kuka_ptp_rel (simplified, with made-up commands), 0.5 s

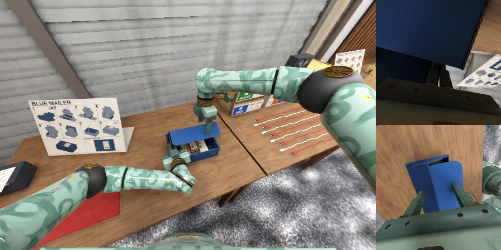R joints 100 13 -108 72 129 -94 -23, 528 -73 209, -4 -4 -100, -95 -32 5, 71. L joints 51 14 -98 94 20 -129 158, 488 81 104, 91 32 -26, -35 94 -7, 7. Torso joints 383. Base. Head 0 46. Camera 132 0 621, 69 0 -72, 0 -100 0

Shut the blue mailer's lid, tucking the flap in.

R: PTP_REL {A1 -1.59, A2 0.77, A3 -0.47, A4 2.06, A5 -3.78, A6 3.04, A7 0.56}
R: GRIP(64.9)
L: PTP_REL {A1 -12.22, A2 2.67, A3 7.25, A4 7.94, A5 -10.82, A6 -3.72, A7 -5.79}
L: GRIP(24.3)
